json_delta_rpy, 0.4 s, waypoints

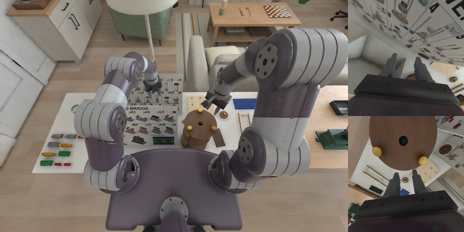R 357 -194 1037, 0 0 -100, 64 77 0, 34. L 529 116 925, -1 0 -100, 41 -91 0, 48. Base. Head 0 62. Camera 6 -6 1629, 47 0 -88, 0 -100 0

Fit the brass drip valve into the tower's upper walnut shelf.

{"right": {"position": {"x": 0.2, "y": 1.1, "z": 0.1}, "rotation": {"roll": -0.3, "pitch": 0.0, "yaw": 0.0}}, "left": {"position": {"x": 0.2, "y": 1.0, "z": -0.3}, "rotation": {"roll": -0.2, "pitch": 0.1, "yaw": 0.0}}, "base": {"forward": 5.8, "left": 80.4, "turn_left": 0.0}}
